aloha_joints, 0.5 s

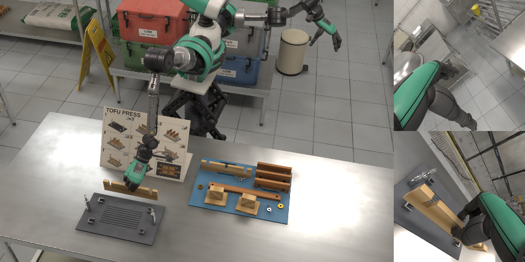R joints 14 128 -96 101 40 -21 115, -26 -758 940, -35 -7 -94, 14 -99 2, 2, tips 16 33 124, 16 55 126, 7 45 63, -10 43 56, -22 42 51. L joints 91 21 -49 81 50 -105 42, 573 90 1275, 0 0 -100, -100 0 0, 96, tips 15 12 123, 21 -106 124, 4 -106 125, -13 -107 122, -28 -104 102. Torso joints 331. Base. Camera 612 -1699 2330, -25 68 -69, 93 36 1
[1.588, 0.362, -0.855, 1.420, 0.866, -1.829, 0.732, 1.00, 0.015, 0.012, 0.123, 0.021, -0.106, 0.124, 0.004, -0.106, 0.125, -0.013, -0.107, 0.122, -0.028, -0.104, 0.102, 0.239, 2.229, -1.667, 1.762, 0.705, -0.373, 2.013, 0.02, 0.016, 0.033, 0.124, 0.016, 0.055, 0.126, 0.007, 0.045, 0.063, -0.010, 0.043, 0.056, -0.022, 0.042, 0.051, 0.331, 0.000, 0.000, 0.000]

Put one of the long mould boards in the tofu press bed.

[1.588, 0.364, -0.855, 1.421, 0.866, -1.829, 0.731, 1.00, 0.015, 0.012, 0.123, 0.021, -0.106, 0.124, 0.004, -0.106, 0.125, -0.013, -0.107, 0.122, -0.028, -0.104, 0.102, 0.370, 2.068, -1.811, 1.596, 0.586, -0.365, 2.088, 0.00, 0.017, 0.043, 0.121, 0.018, 0.045, 0.122, 0.007, 0.045, 0.062, -0.010, 0.043, 0.056, -0.021, 0.041, 0.051, 0.331, 0.000, 0.000, 0.000]
